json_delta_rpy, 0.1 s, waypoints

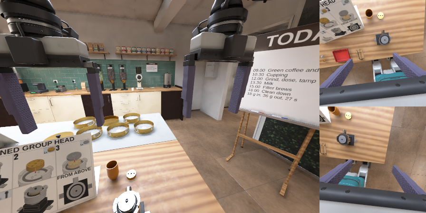R 388 -209 466, 0 0 -100, 0 -100 0, 128. L 420 138 451, 0 0 -100, 0 -100 0, 128. Base. Head -13 18. Camera 162 -20 562, 93 -21 -31, -22 -98 0

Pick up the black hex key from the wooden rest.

{"right": {"position": {"x": -1.2, "y": -1.0, "z": 0.9}, "rotation": {"roll": 0.0, "pitch": -0.1, "yaw": 0.0}}, "left": {"position": {"x": -1.7, "y": -1.1, "z": 1.3}, "rotation": {"roll": 0.0, "pitch": -0.1, "yaw": 0.0}}, "base": {"forward": 56.5, "left": 0.2, "turn_left": 0.7}}
